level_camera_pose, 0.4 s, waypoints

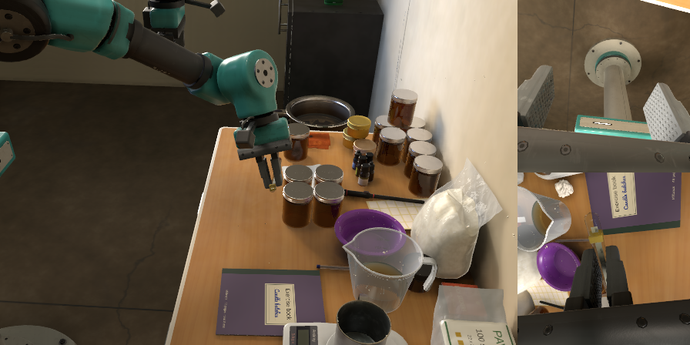R 34 519 735, 24 89 -39, -97 26 -1, 9. L -177 385 996, 0 100 0, -3 0 -100, 94. Camera 753, 1 57 82, 100 -2 0
R508630434524589461403526499009 L456596499500600500497500400094

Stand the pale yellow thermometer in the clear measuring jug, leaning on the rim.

R526610408542564436411543486000
